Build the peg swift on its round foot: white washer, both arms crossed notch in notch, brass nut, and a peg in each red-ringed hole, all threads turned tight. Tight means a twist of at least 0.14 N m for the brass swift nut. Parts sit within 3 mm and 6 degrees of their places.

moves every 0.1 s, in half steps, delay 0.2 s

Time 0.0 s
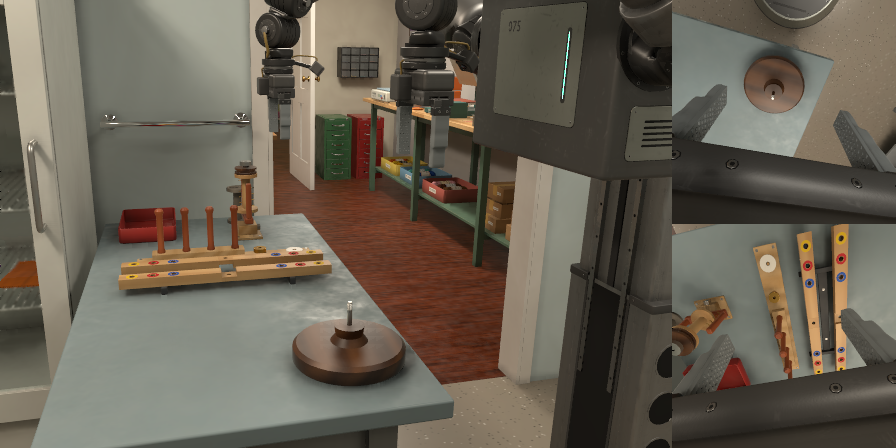C516 R472551595500600500529500404110e519454625 L533544482500600500529500404110e536443428

hold
R500494500 L500494500
R500480500e500482500 L500480500e500482500
R500462500e500462500 L500462500e500464500
R502446499e500448500 L500448500e502448499
R502442499e502446499 L502444499e504446498
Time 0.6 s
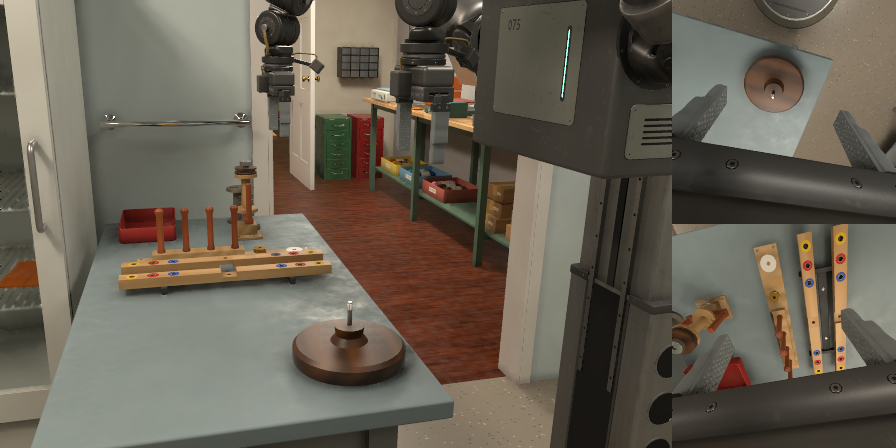C516 R471547595500600500529500404110e519450625 L533540482500600500529500404110e536440428

R502444499e502448499 L502444499e504446498
R500452500e500452500 L500450500e500452500
R500466500e496460500 L500464500e493460504
Le493478504
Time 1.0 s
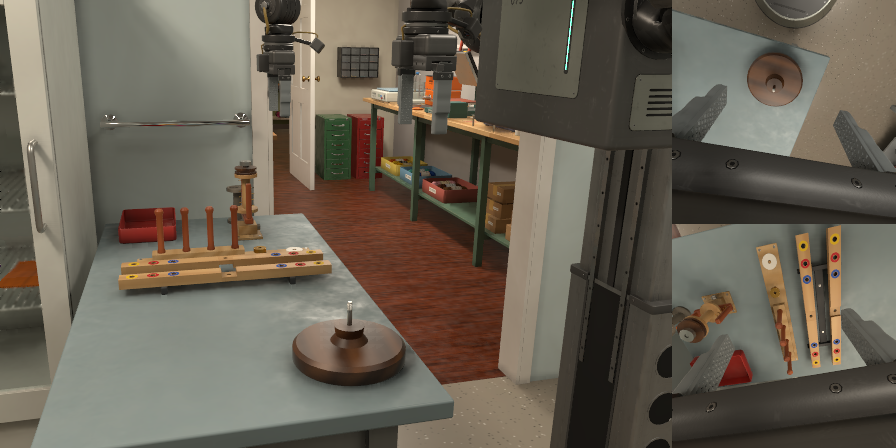C516 R472536595500600500529500404110e520440625 L534530482500600500529500404110e536429427

hold
hold
hold
hold
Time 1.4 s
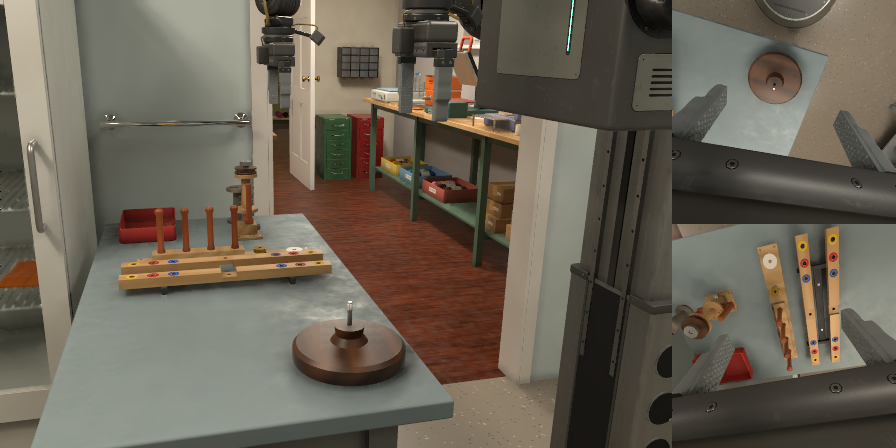C516 R472535595500600500529500404110e519438625 L533528482500600500529500404110e535427428

hold
R500498500 B500500502
B500500507
B500500515
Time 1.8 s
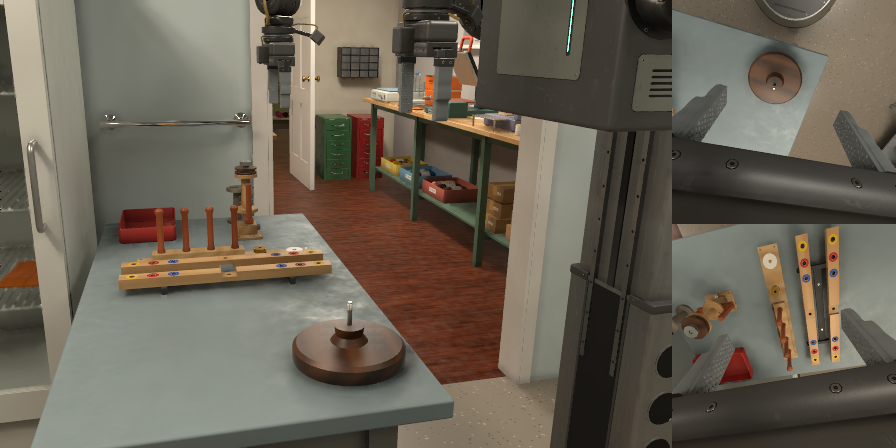C516 R472534595500600500529500404110e519438625 L534527482500600500529500404110e536427428

B501500524
R500498496 B501500532
R499498494 L500500496 B501500539
B500500546
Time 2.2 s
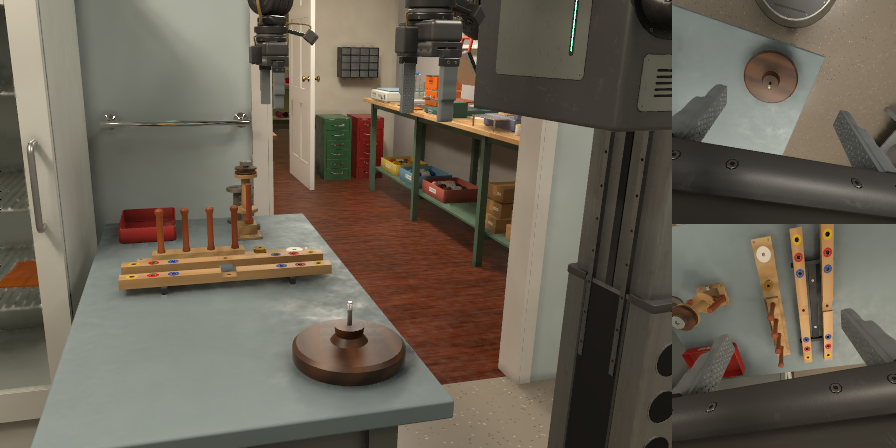C516 R466534587500600500534500406110e512438619 L535527478500600500535500406110e540427424

R499500498 B501500553
B501500558
B502500565
B501500569
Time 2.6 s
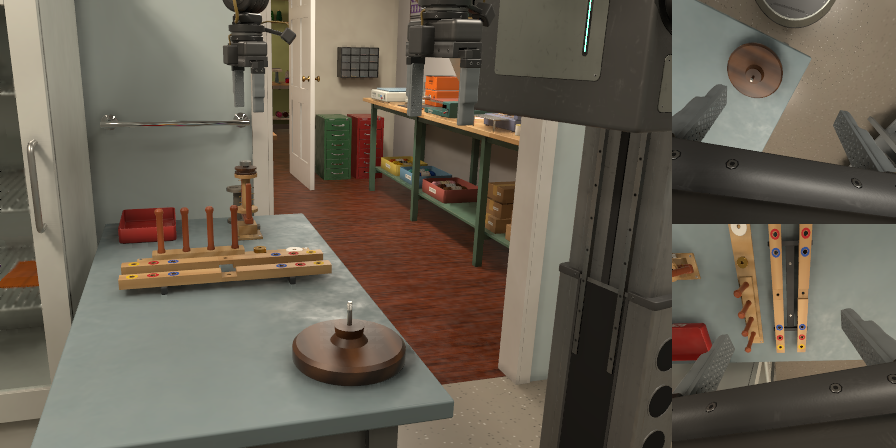C516 R455534565500600500548500412110e496437603 L539527467500600500548500412110e552427414

R501500497 L501500497 B501500575
B501500578
R503498496 B502500581
B502500585
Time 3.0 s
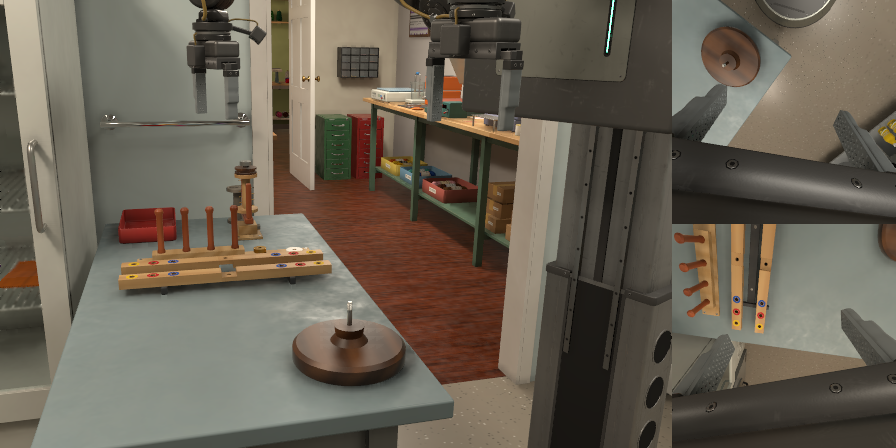C516 R446535531500600500565500424110e477437578 L548527453500600500565500424110e572427404

B502500587
B502500588
B502500590
B502500590
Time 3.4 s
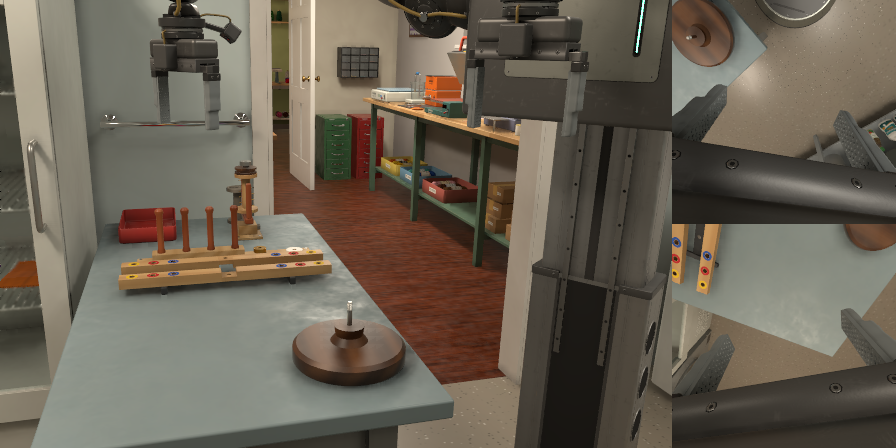C516 R444535490500600500581500442110e463437543 L562527439500600500582500442110e597427398

B502500588
B502500587
B501500584
B501500582
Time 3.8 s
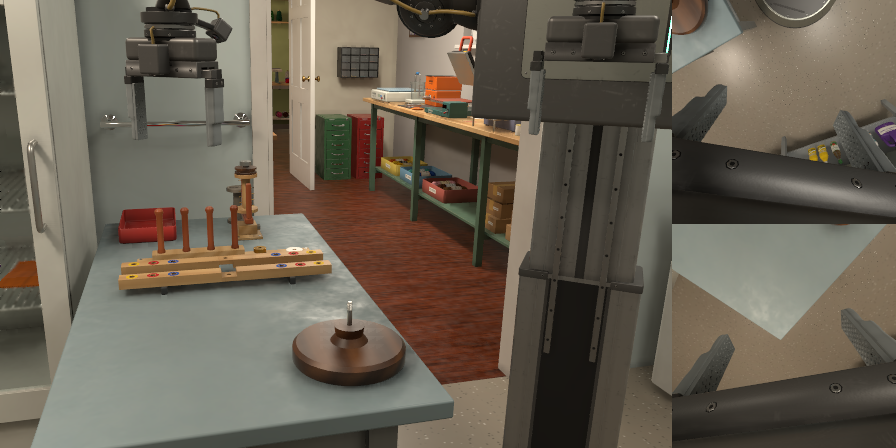C516 R452534448500600500593500464110e458437504 L579527429500600500594500465110e624427398

B502500578
B502500572
B501500569
R498500501 B501500563
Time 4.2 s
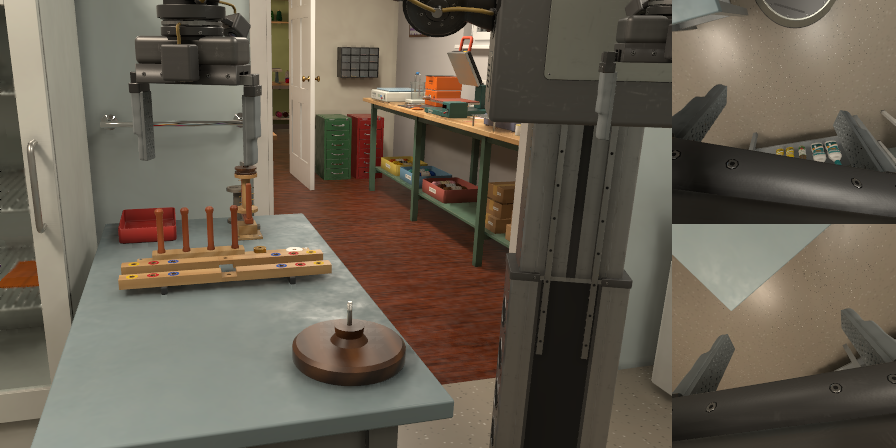C516 R468534414500600500599500486110e461437470 L596527424500600500599500487110e647427403

B501500558
B501500551
R499500503 B501500545
B501500537
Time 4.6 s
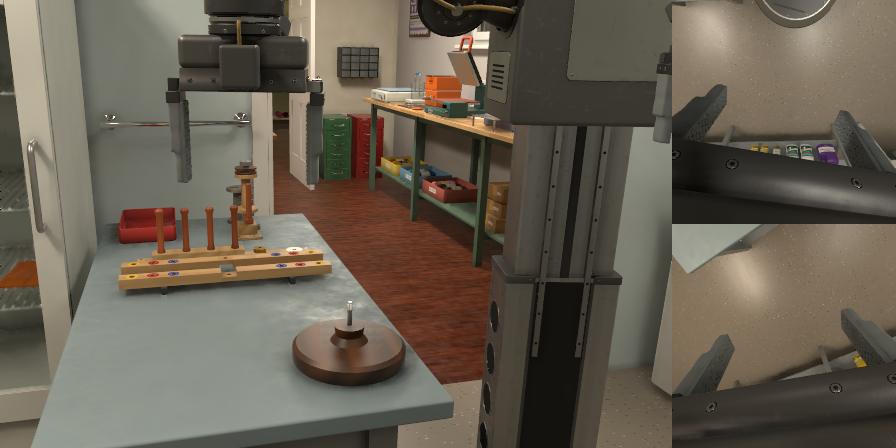C516 R485534392500600500600500503110e468437446 L610527423500600500600500503110e663427411

B501500530
R498500501 B501500522
L498500501 B501500514
R497500504
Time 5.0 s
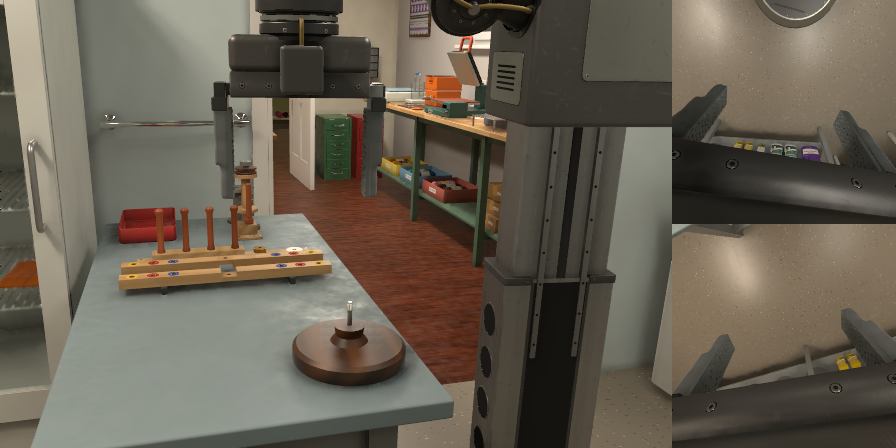C516 R496534381500600500599500512110e474437433 L617527423500600500599500513110e671427416

L496500500 B497500496
R496500502 B491500483
B483500468
R496498509 B477501455
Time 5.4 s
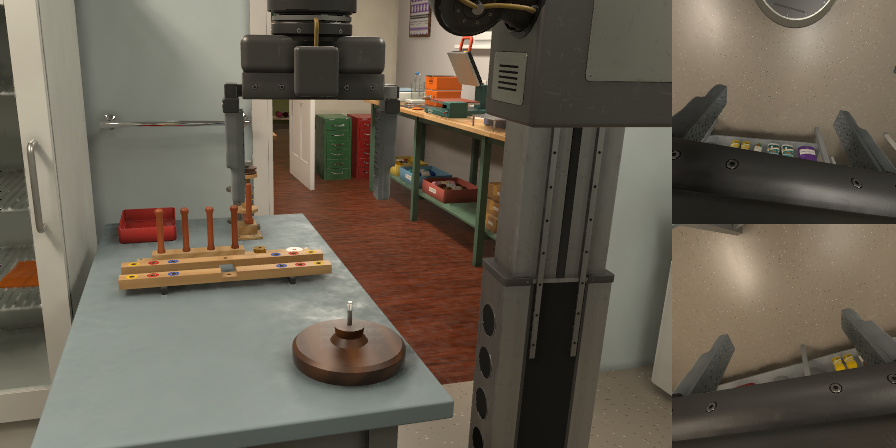C516 R495535382500600500599500512110e473437435 L616528424500600500599500512110e670427417

B471502443
R496498509 B466502433
R496498506 B462503428
B459503423
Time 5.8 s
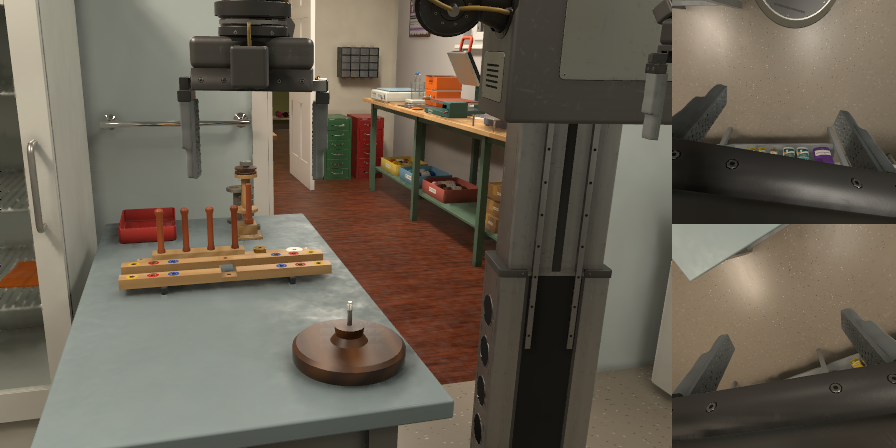C516 R477535413500600500600500496110e464438468 L603528435500600500600500497110e656427420

L501500502 B458503420
B458503421
B460503423
B461503426
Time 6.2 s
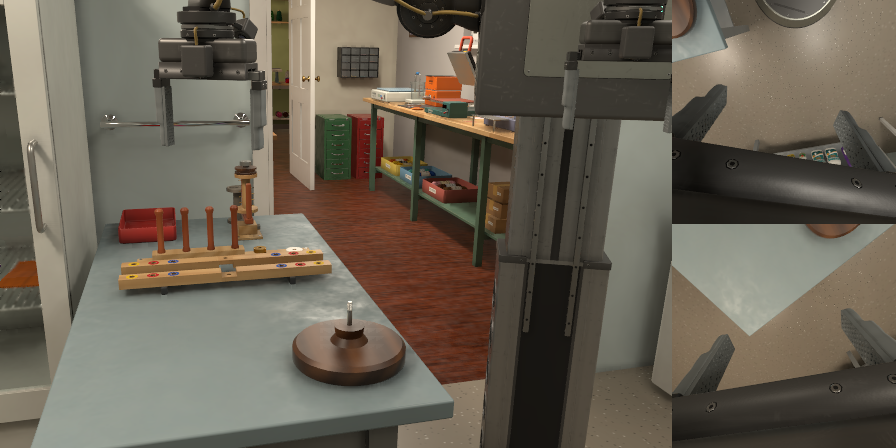C516 R460534462500600500597500474110e459438518 L588527455500600500597500475110e636427428

B465502435
R502500495 B469502443
B476501455
R503500492 L504500494 B482501466
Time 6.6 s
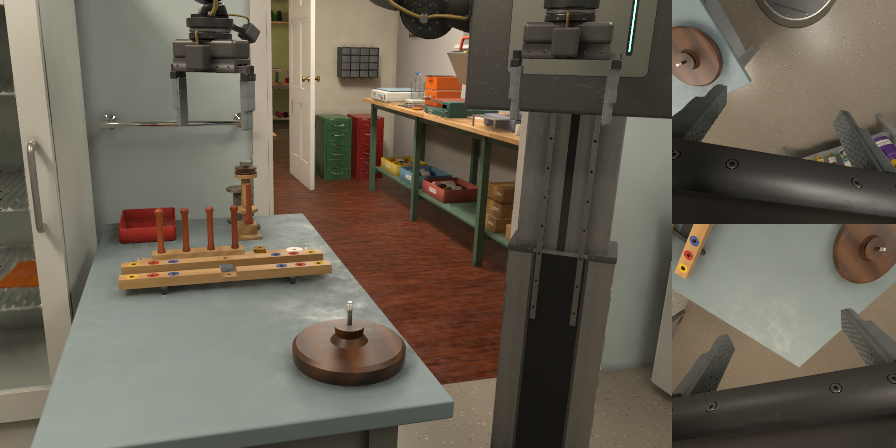C516 R454534506500600500590500456110e465438561 L579527475500600500590500456110e620427439

B489501480
hold
R499500489 L500502491
hold
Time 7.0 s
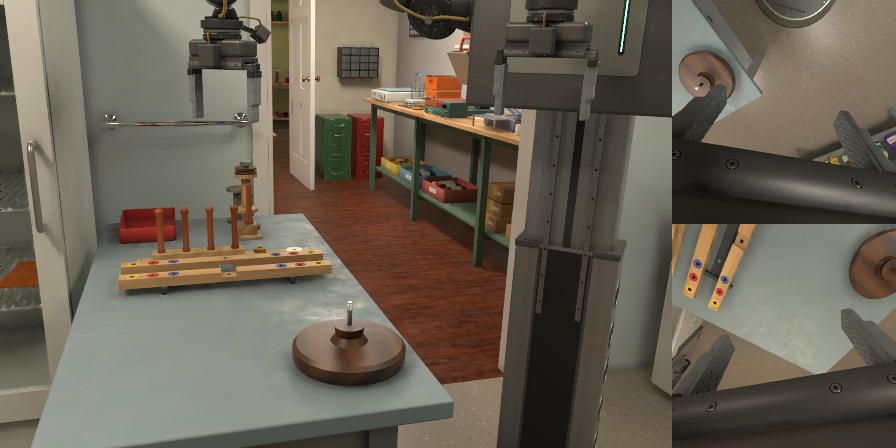C516 R455534522500600500586500450110e469438576 L577527482500600500587500450110e616427443

R500500496
hold
hold
R504510513500498500460
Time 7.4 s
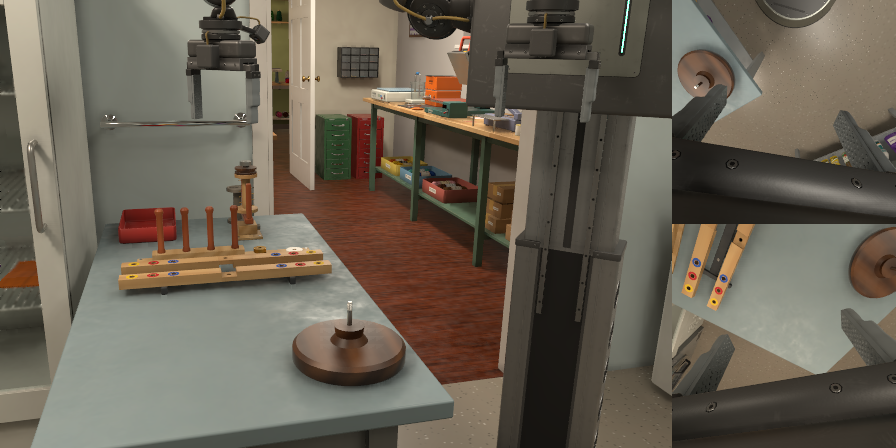C516 R455534520500600500587500450110e469437575 L577528481500600500587500450110e616427443

R509524527500498500460
R515548553500496500460
R521566577500494500460
R525580599500492500463
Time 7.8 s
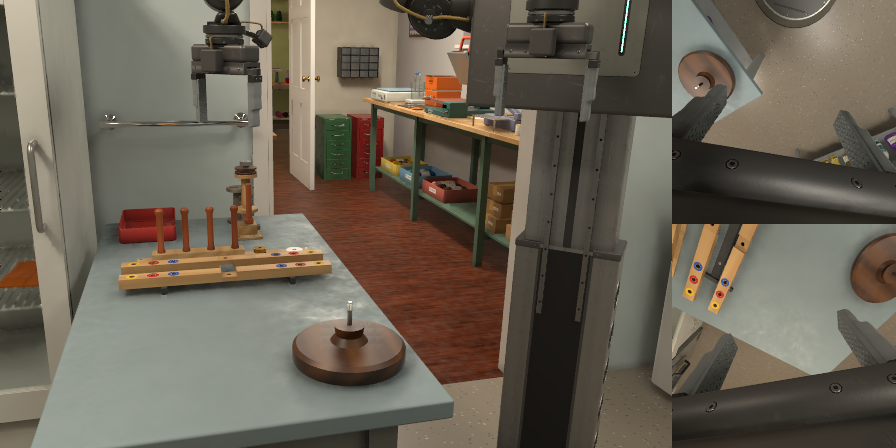C516 R456538525500600500587500451089e468440580 L577527481500600500587500450110e616427443

R528586605500492500500
R529586606500492500500
R529584597500492500500e509580594
R529582593500490500500e518534567
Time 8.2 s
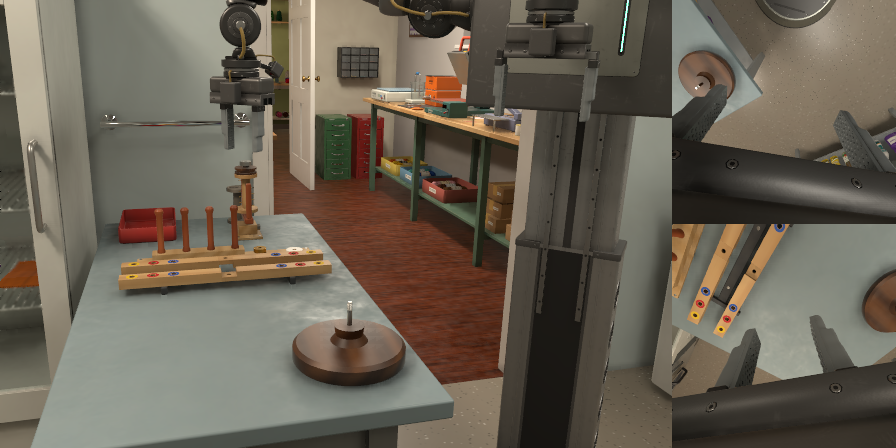C516 R461554545500600500590500456052e466456598 L577527481500600500587500450110e616427443

R529582593503490501500e518496540
R530582599503492501500
R532586605502492499500e512486514
R530590610500492500500e508494512
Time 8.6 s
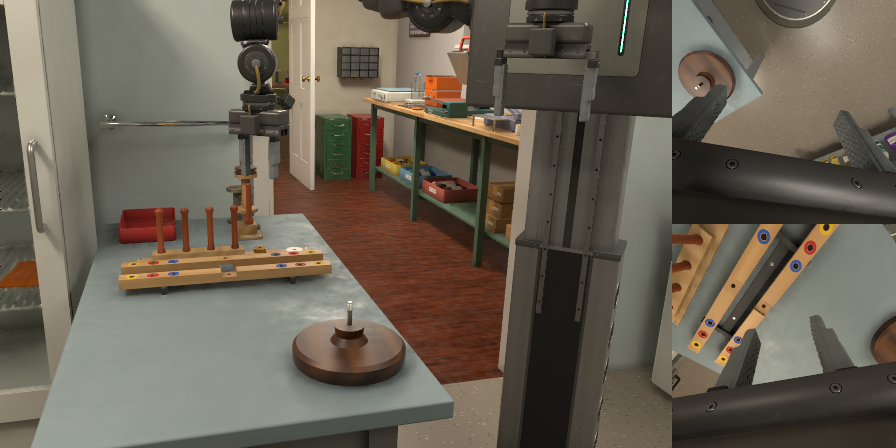C516 R466570562500600500592500462052e469460608 L577527481500600500587500450110e616427443

R529590611500492500500
R530588608500492500500
R531588607500492500500
R530590606500490500500
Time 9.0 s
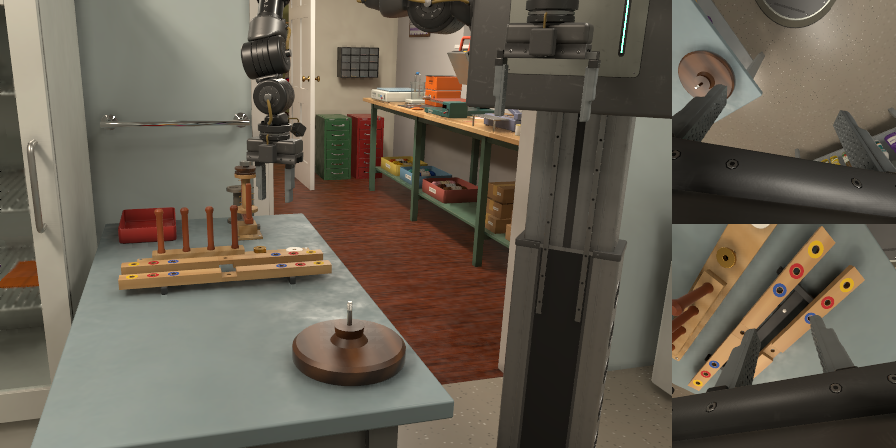C516 R472587582500600500594500467052e470461610 L577527481500600500587500450110e616427443

R528588600500490500500
R524584584500492500500
R519576564
R513560538
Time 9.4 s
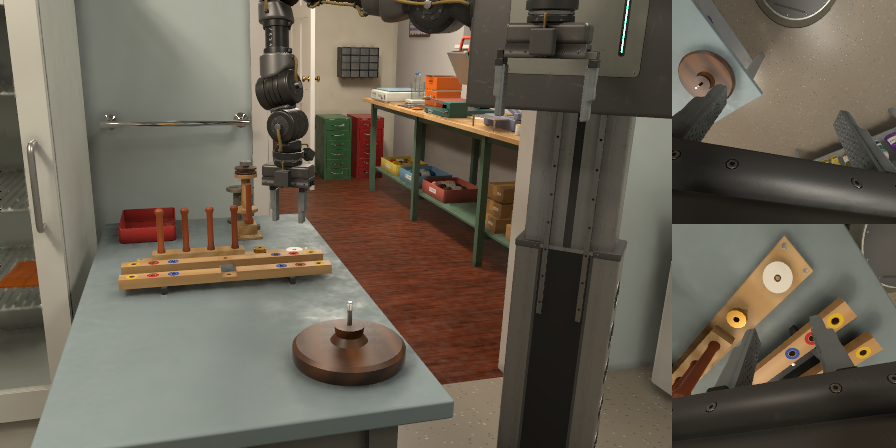C516 R478604601500600500596500472052e469473613 L577527481500600500587500450110e616427443

R506542517
R502522504
R502510499
hold
